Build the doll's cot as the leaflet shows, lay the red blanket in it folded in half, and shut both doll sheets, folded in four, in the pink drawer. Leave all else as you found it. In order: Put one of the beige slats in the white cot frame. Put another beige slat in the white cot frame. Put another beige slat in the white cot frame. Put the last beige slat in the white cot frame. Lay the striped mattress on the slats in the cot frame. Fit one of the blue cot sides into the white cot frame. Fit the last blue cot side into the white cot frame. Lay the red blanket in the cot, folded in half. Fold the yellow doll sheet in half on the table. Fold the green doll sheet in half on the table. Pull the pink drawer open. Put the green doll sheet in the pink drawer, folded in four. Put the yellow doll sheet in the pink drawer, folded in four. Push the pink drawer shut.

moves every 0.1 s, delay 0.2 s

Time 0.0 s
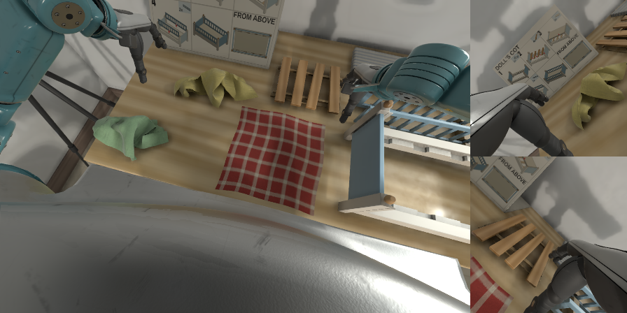C570 R573607328500600500525500597096t515488623i521606624m504606625e621550255 L447592347500600500475500403096t515512623i521394624m504394625e386574287 E514570

hold
E500490
E500465
E500432
E500407
E500398
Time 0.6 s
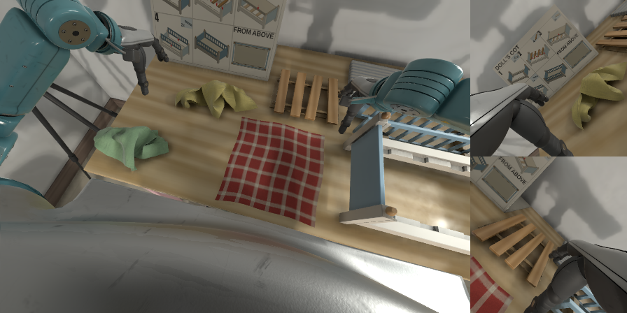C567 R573608327500600500525500597096t515488623i521606624m504606625e621551255 L447593347500600500475500403096t515512623i521394624m504394625e386574286 E514567

E500409
E500439
hold
hold
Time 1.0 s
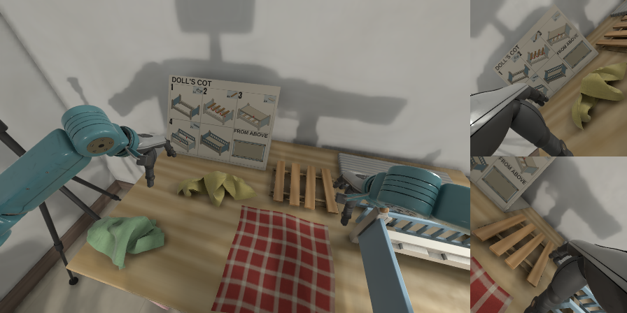C541 R573616322500600500526500597096t515488623i521606624m504606625e621559250 L447601342500600500474500403096t515512623i521394624m504394625e386582281 E514541

hold
hold
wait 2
E499500
E487501
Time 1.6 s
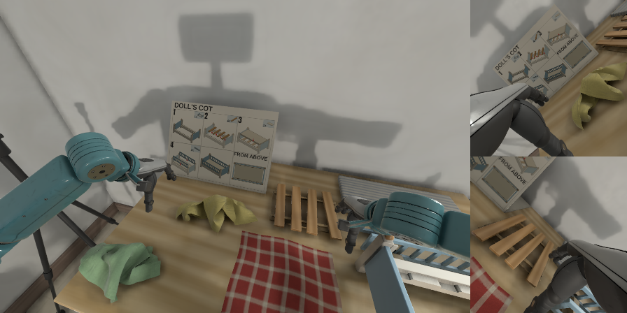C537 R573617322500600500526500597096t515488623i521606624m504606625e621560249 L447602341500600500474500403096t515512623i521394624m504394625e386583281 E514537

E460504
E427508
E397512
E378515
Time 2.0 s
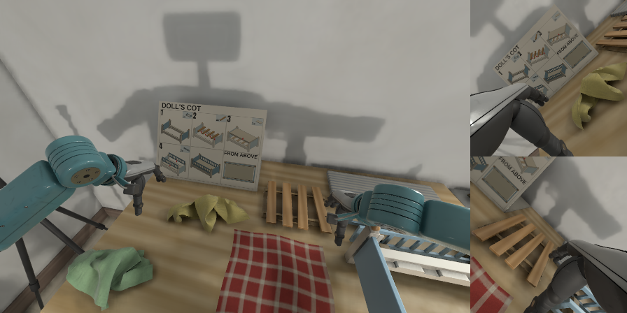C538 R564617329500600500516500599096t515488623i521606624m504606625e619560261 L437602336500600500484500401096t515512623i521394624m504394625e381583270 E509538

E374515
E387514
E414510
E449506
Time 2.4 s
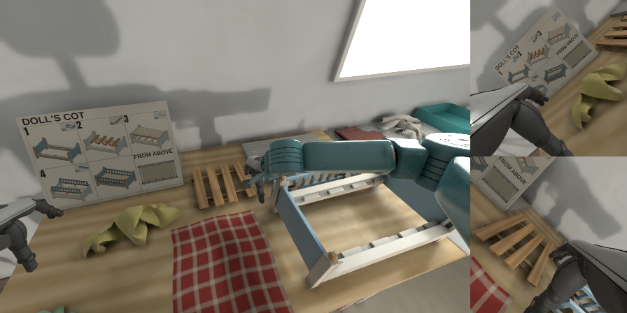C541 R507616348500600500465500594096t515488623i521606624m504606625e588559316 L393601292500600500535500406096t515512623i521394624m504394625e377582207 E479541

hold
hold
hold
hold
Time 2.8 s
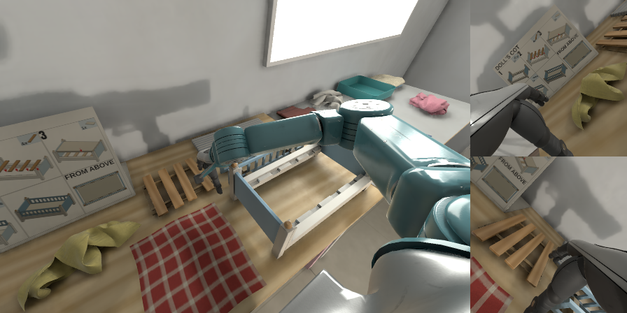C543 R479615347500600500445500583096t515488623i521606624m504606625e566558335 L381600266500600500555500417096t515512623i521394624m504394625e386581180 E466543

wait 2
E497502
E479513
E448530
E417548
E397560
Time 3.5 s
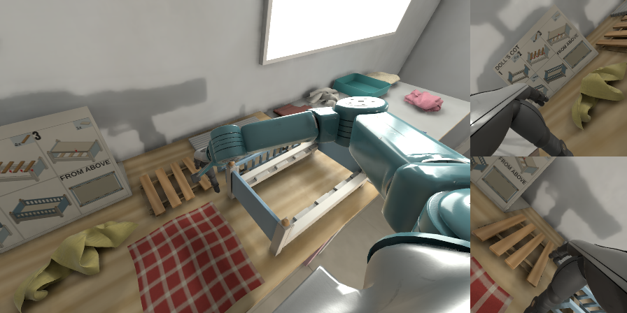C544 R476615347500600500442500582096t515488623i521606624m504606625e563558337 L380600263500600500558500418096t515512623i521394624m504394625e387581177 E464544

E396560
E415549
E448530
hold
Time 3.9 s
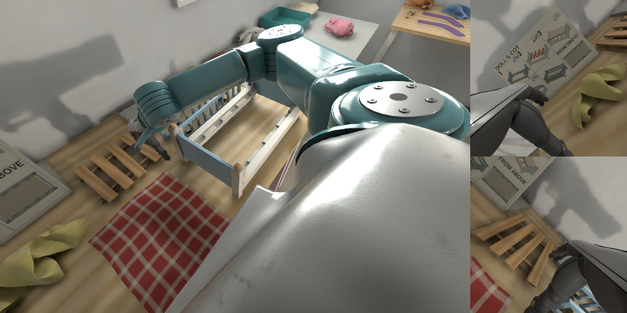C557 R433611331500600500415500553096t515488623i521606624m504606625e517554356 L377596217500600500585500447096t515512623i521394624m504394625e417577140 E442557

hold
hold
hold
hold
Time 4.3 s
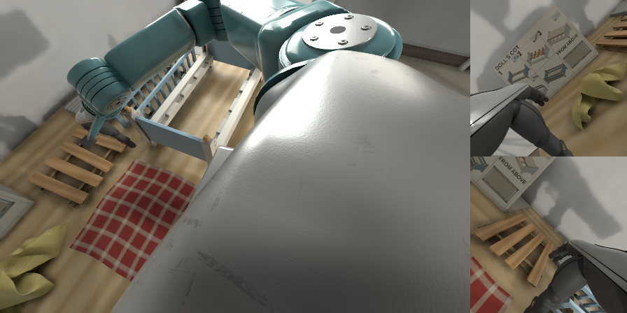C563 R417609319500600500407500537096t515488623i521606624m504606625e495552358 L382594197500600500593500463096t515512623i521394624m504394625e435575129 E431563

hold
R503484499500498500500
R505468497500495500500
R506460496500494500500
R506461496500494500500
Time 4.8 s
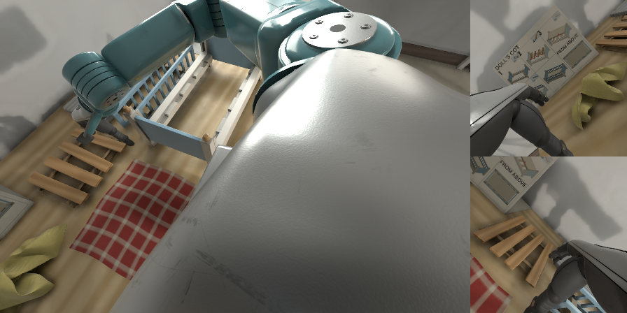C563 R417605319500600500406500535096t515488623i521606624m504606625e495551359 L382594197500600500593500463096t515512623i521394624m504394625e435575129 E431563

R506460497500494500500
R506461497500494499500
R506461496500494499500
R506463497500495500500
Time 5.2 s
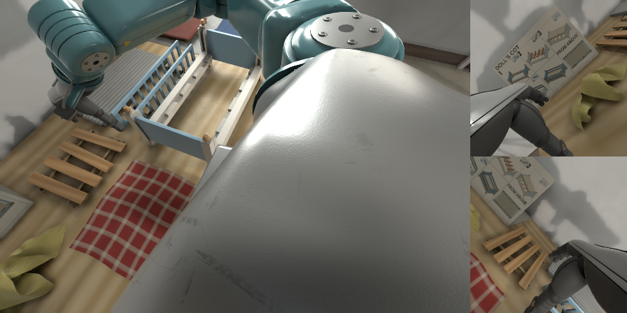C563 R420588317500600500404500526096t515488623i521606624m504606625e498543361 L382594197500600500593500463096t515512623i521394624m504394625e435575129 E431563

R504477498500497500500
R501492500
hold
hold
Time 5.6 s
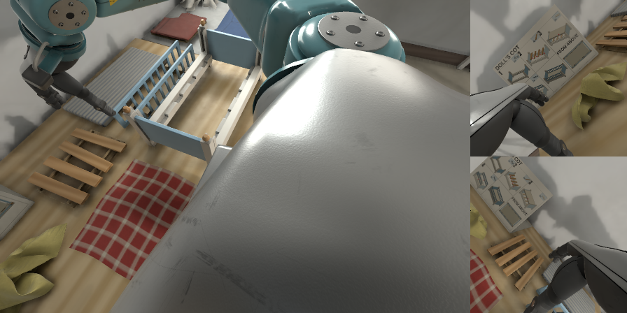C563 R422576316500600500402500521096t515488623i521606624m504606625e499537362 L382594197500600500593500463096t515512623i521394624m504394625e435575129 E431563

hold
R500501499499500500500
R500502496497500499500
R499504492493501499500
R498507485488503498500
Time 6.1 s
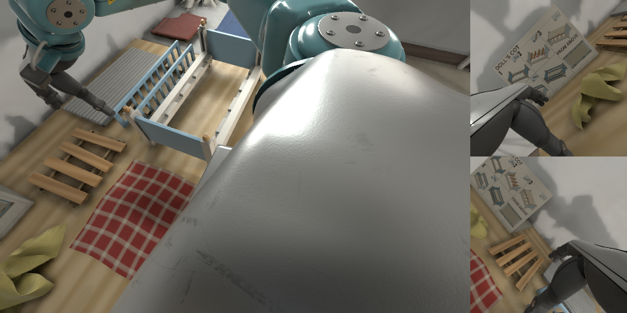C563 R421576316500600499402500520096t515488623i521606624m504606625e499537361 L382594197500600500593500463096t515512623i521394624m504394625e435575129 E431563

R498510479483505496500e495504498
R497511473478506494500e496506499
R496511467473508493500e493510497
R496509462467511491500e494514497
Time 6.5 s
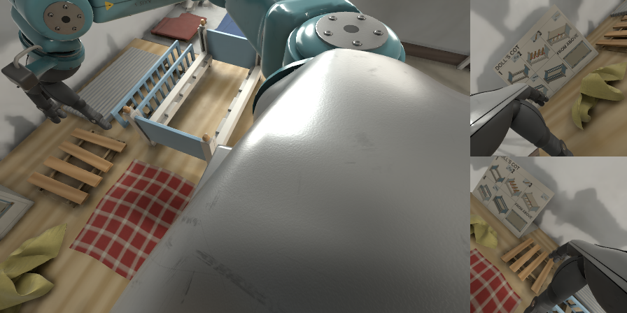C563 R421579310503599483403507524096t515488623i521606624m504606625e497539361 L382594197500600500593500463096t515512623i521394624m504394625e435575129 E431563

R495506459462515488500e494518496
R492502457458518485500e493519495
R488497458455521481500e492521494
R482492462451524477500e492524492
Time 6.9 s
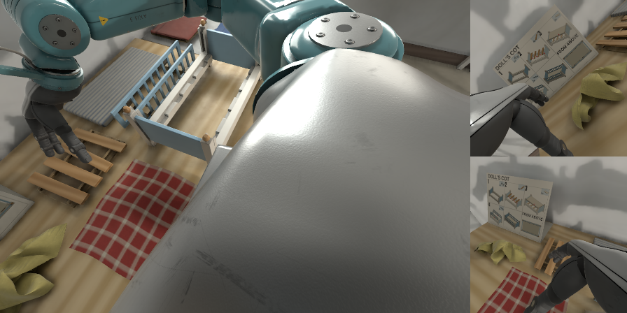C563 R419581290509574434412537530096t515488623i521606624m504606625e494545360 L382594197500600500593500463096t515512623i521394624m504394625e435575129 E431563

R476488469448528474500e494527491
R471485478447529471500e496527491
R466482490447529470500e496525491
R463480501449527472500e497521491
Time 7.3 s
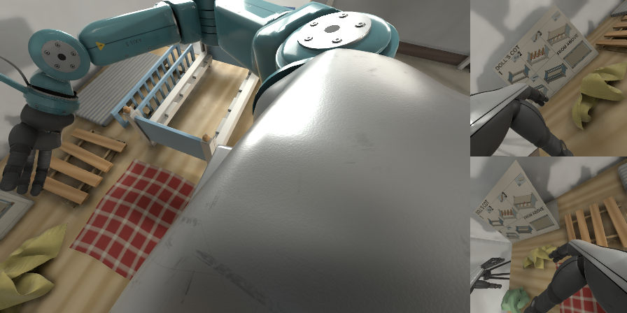C563 R410575273492510401443581513096t515488623i521606624m504606625e491554356 L382594197500600500593500463096t515512623i521394624m504394625e435575129 E431563

R463477511452525476500e497516492
R464475519457523481500e497510494
R465475525462522484500e496506495
R465478531465521485500e495503496
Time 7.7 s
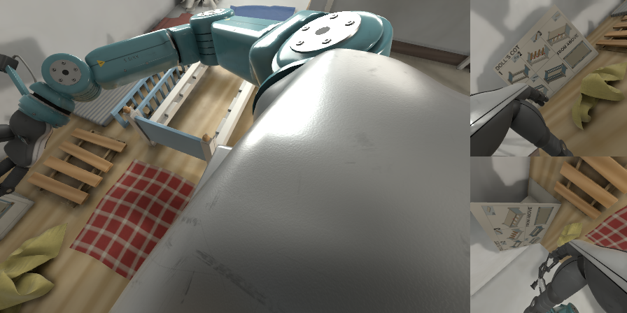C563 R393564276450454427473589463096t515488623i521606624m504606625e489563352 L382594197500600500593500463096t515512623i521394624m504394625e435575129 E431563

R466486536466522484500e494502496
R467496539468523482500
R470508540469523479500
R475518539470522477500e495502496
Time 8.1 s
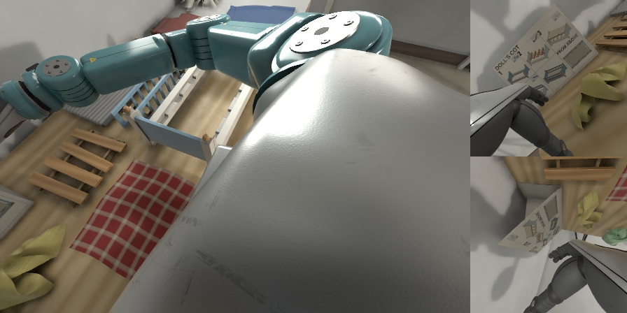C563 R377556292421444475474567430096t515488623i521606624m504606625e487565351 L382594197500600500593500463096t515512623i521394624m504394625e435575129 E431563

R481529537471521475500e495503496
R487538532473520472500e495502496
R494543525475518470500e494500496
R501546519476516469500e494500496
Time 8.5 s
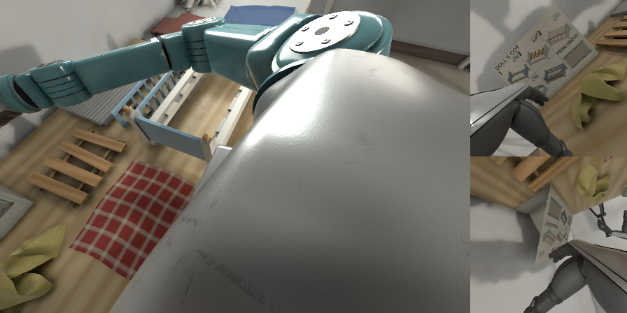C563 R366566310406474523468543416096t515488623i521606624m504606625e485565349 L382594197500600500593500463096t515512623i521394624m504394625e435575129 E431563

R506545517477516469500e494499496
R511540516478516468500e493497496
R515532517479516468500e493494497
R519523518480515469500e492493498
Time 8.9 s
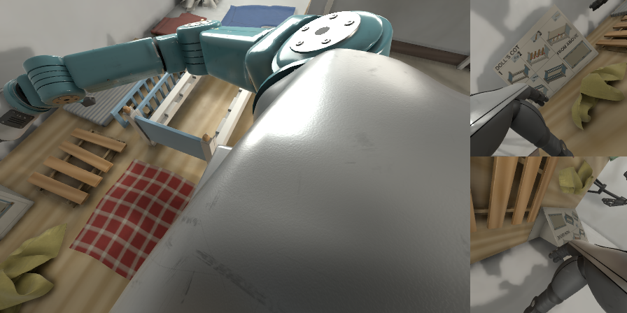C563 R368587319415527545462528412096t515488623i521606624m504606625e482566347 L382594197500600500593500463096t515512623i521394624m504394625e435575129 E431563

R522513516480514470500e492491498
R524505510481511471500e492491498
R526497503481508473500e492490498
R526493498481505476500e493491498
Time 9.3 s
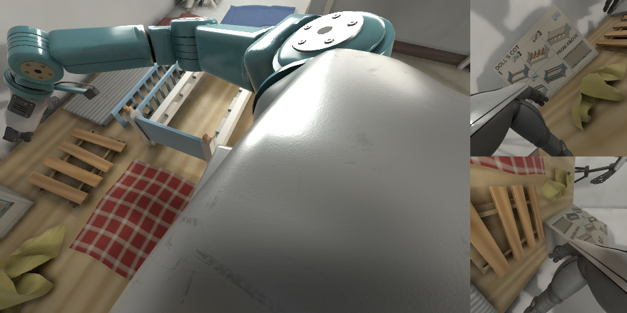C563 R376597326443568546455521413096t515488623i521606624m504606625e480563346 L382594197500600500593500463096t515512623i521394624m504394625e435575129 E431563

R525489495482502479500e494491498
R524487493484499481500e494492498
R522485492486498484500e494493498
R520484492487498486500
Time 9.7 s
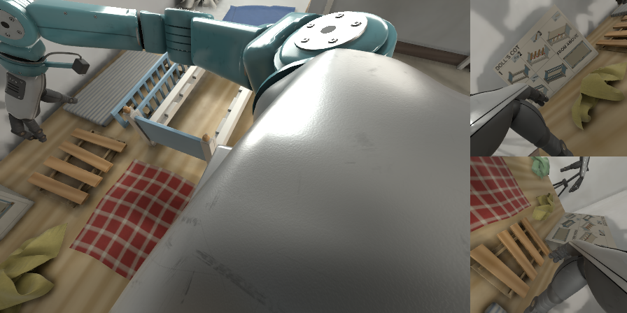C563 R389595324477594524456512411096t515488623i521606624m504606625e477560346 L382594197500600500593500463096t515512623i521394624m504394625e435575129 E431563

R517484493489497489500
R514487494491497492500
R510489496493497494500
R507493498495498495500
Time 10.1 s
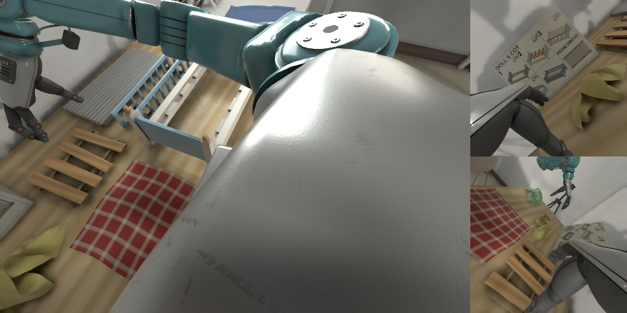C563 R397589321493599508460505408096t515488623i521606624m504606625e475557345 L382594197500600500593500463096t515512623i521394624m504394625e435575129 E431563

R504496499
R501499499
hold
hold
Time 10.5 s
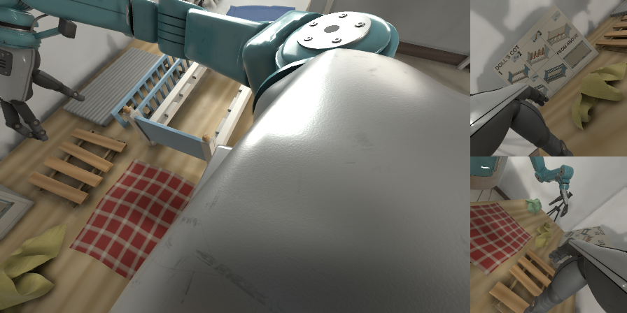C563 R401586319500600500463500407096t515488623i521606624m504606625e475556345 L382594197500600500593500463096t515512623i521394624m504394625e435575129 E431563

R500500500
E512494
E538480
E571464
E596451
E604447
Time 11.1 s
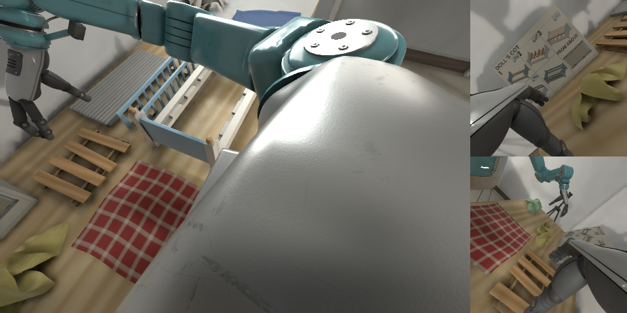C561 R406586324500600500458500409096t515488623i521606624m504606625e480556346 L380595203500600500591500458096t515512623i521394624m504394625e430576132 E434561

E591453
E561468
hold
hold
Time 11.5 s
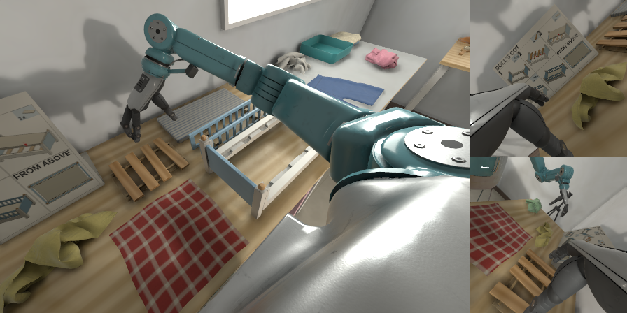C549 R450590351500600500425500434096t515488623i521606624m504606625e527560341 L378598251500600500566500425096t515512623i521394624m504394625e394579166 E458549

hold
hold
hold
hold
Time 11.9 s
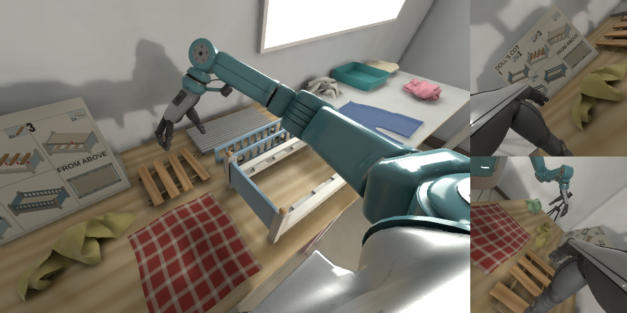C546 R463591355500600500418500443096t515488623i521606624m504606625e539561337 L381599264500600500557500418096t515512623i521394624m504394625e387581178 E465546

R500508504t500501501i500499501m500498500
R499516508500499500500t500507501i500493501m500493500
R499520510t500511501i500488501m500488500
R499519510500499500500t500515501i500486501m500488500
R499519510500499500500t500513500i500488500m500488500
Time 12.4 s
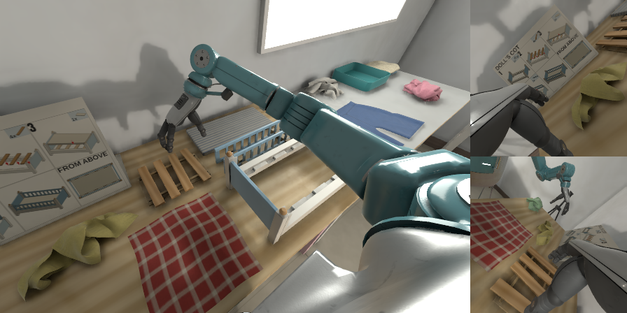C546 R463595358500600500419500442094t515492624i521601625m504602625e538562337 L381599264500600500557500418096t515512623i521394624m504394625e387581178 E465546

R499519509500499500500t500512500i500489500m500488500
R499520509500499500500t500512500i500489500m500488500
R499520509500499500500t500507500i500496500m500490500
R499519508500499500500t500505500i500495500m500495500
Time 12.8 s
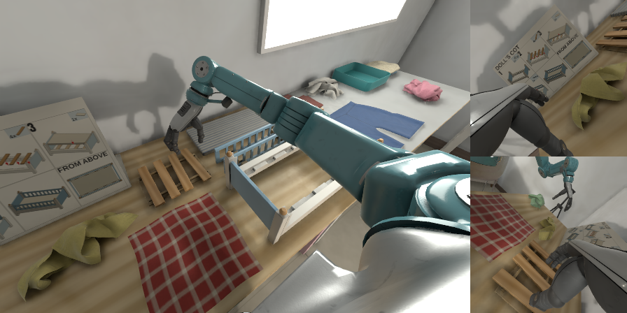C546 R463603362500600500419500441063t515508624i521585626m504587625e535564335 L381599264500600500557500418096t515512623i521394624m504394625e387581178 E465546

R500518507m500499500
R500516505t501514499i500489499m500496499
R500514503t500501500i500498500m500499500
R499513502t500512498i500492499m500494499
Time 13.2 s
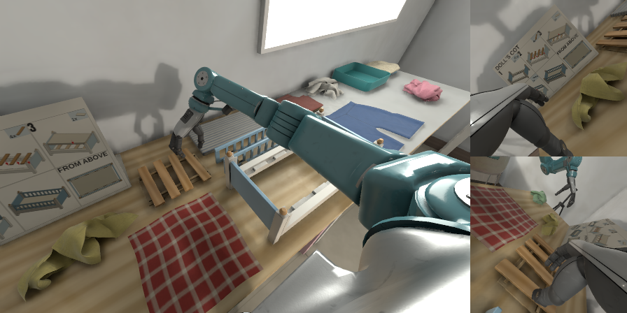C546 R463611365500600499420500440050t515514624i521579626m504580625e531565334 L381599264500600500557500418096t515512623i521394624m504394625e387581178 E465546

R500512501t499494500i500504500m500501500
R500512500
R500513500
R500513500
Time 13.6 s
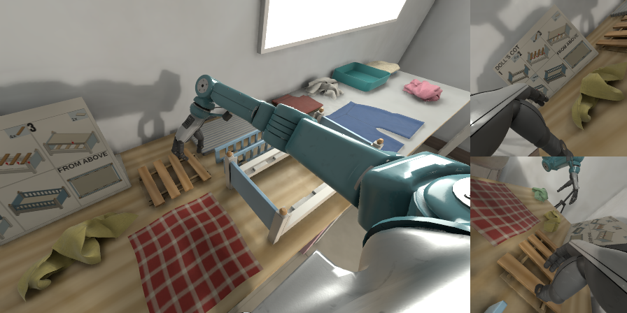C546 R463617366500600500420500440040t515521624i521574625m504577625e529566333 L381599264500600500557500418096t515512623i521394624m504394625e387581178 E465546

R500512500
R500507500
hold
hold
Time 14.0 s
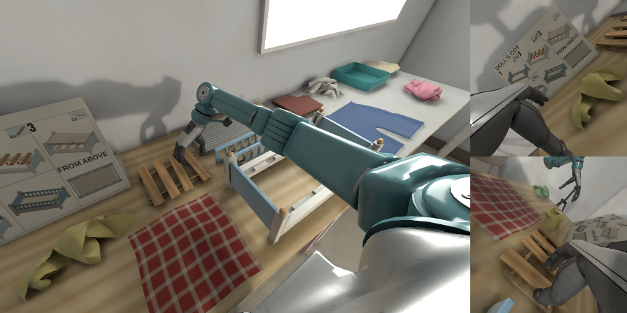C546 R463622365500600500420500440048t515515624i521578625m504578625e527568332 L381599264500600500557500418096t515512623i521394624m504394625e387581178 E465546

R500505500
R500509500
R500511500
R499511500
R499512500
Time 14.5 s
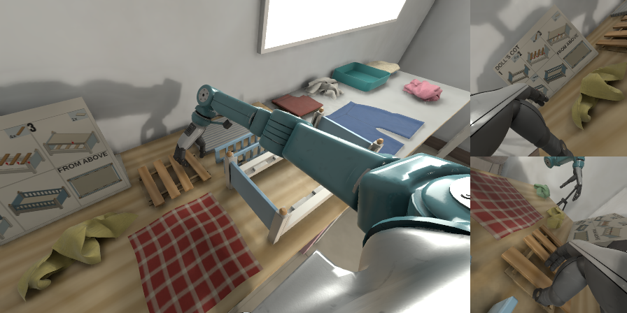C546 R463624365500600500420500440048t515515624i521578625m504578625e527569332 L381599264500600500557500418096t515512623i521394624m504394625e387581178 E465546

R500511500
hold
R501505500m500500501
hold
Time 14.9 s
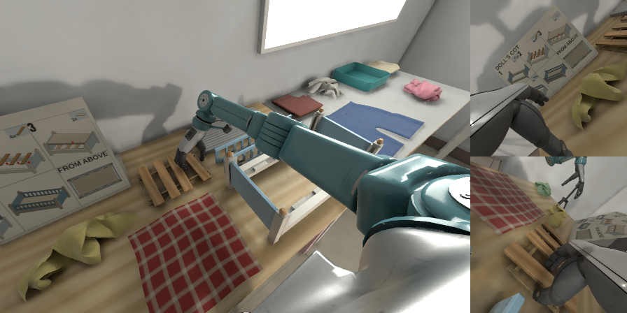C546 R462628366499600500420499440048t515515624i521578625m504578625e524569331 L381599264500600500557500418096t515512623i521394624m504394625e387581178 E465546

hold
Rt500503500i500498500m500498500
Rt500505500i500495500m500495500
hold
Rt500504500i500495500
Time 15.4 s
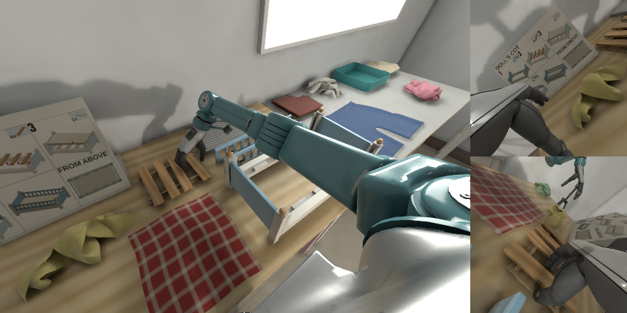C546 R462628366498600499420498440048t515515624i521578625m504578625e524570331 L381599264500600500557500418096t515512623i521394624m504394625e387581178 E465546

Rt500504500i500496500m500496500
Ri500496500m500496500
Rt500503500i500496500m499496500
Rt500503500i500496500m499497501
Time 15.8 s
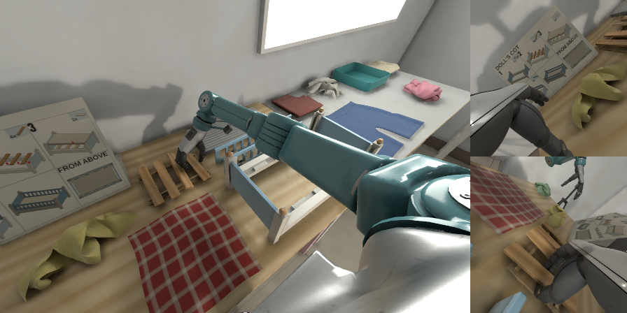C546 R462628366498600499420498440037t515521624i521571625m505573625e524570331 L381599264500600500557500418096t515512623i521394624m504394625e387581178 E465546

Rt500504500i500496500m500496500
Ri500496500m500496500
Rt500505500i500496500m500495500
Rt501500500i500501500m500496500
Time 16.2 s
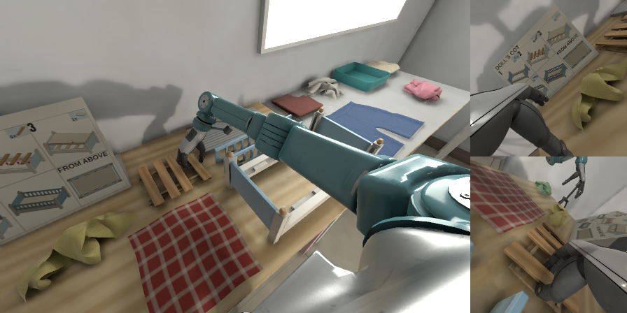C546 R463629366500600500420500440030t515523624i521567625m504568625e524570331 L381599264500600500557500418096t515512623i521394624m504394625e387581178 E465546

Rt500504499i500498499m500500499
Rt501512497i500493498m500498499
Rt501520495i500488497m500496498
Rt502521495i499488497m500494498
Ri499488496
